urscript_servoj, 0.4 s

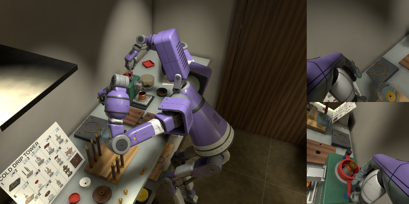R joints 129 61 -92 71 121 -72 -53, 581 -332 233, 0 0 -100, 50 86 0, 14, tips 15 30 124, 24 58 126, 7 60 126, -10 43 56. L joints 108 60 -24 125 85 -115 44, 418 250 384, 0 0 -100, -99 15 0, 43, tips 15 -18 124, 24 -75 126, 6 -76 125, -10 -40 66. Torso joints 367. Base. Camera -230 1179 1313, 30 -71 -64, -92 -39 1
servoj([2.2581, 1.0579, -1.6083, 1.2305, 2.1114, -1.2653, -0.9209]) # right
rq_move(218) # right
set_thumb([0.015, 0.030, 0.124]) # right
set_index([0.024, 0.058, 0.126]) # right
set_middle([0.007, 0.060, 0.126]) # right
set_ring([-0.010, 0.043, 0.056]) # right
servoj([1.8883, 1.0403, -0.4271, 2.1788, 1.4824, -2.0020, 0.7723]) # left
rq_move(142) # left
set_thumb([0.015, -0.018, 0.124]) # left
set_index([0.024, -0.075, 0.126]) # left
set_middle([0.006, -0.076, 0.125]) # left
set_ring([-0.010, -0.040, 0.066]) # left
set_torso([0.367])
set_base([0.000, 0.000, 0.0000])

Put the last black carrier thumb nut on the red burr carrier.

servoj([2.2407, 1.0594, -1.6069, 1.2356, 2.1098, -1.2497, -0.9260]) # right
rq_move(255) # right
set_thumb([0.017, 0.044, 0.120]) # right
set_index([0.022, 0.050, 0.123]) # right
set_middle([0.006, 0.053, 0.123]) # right
set_ring([-0.010, 0.042, 0.056]) # right
rq_move(143) # left
set_thumb([0.015, -0.019, 0.124]) # left
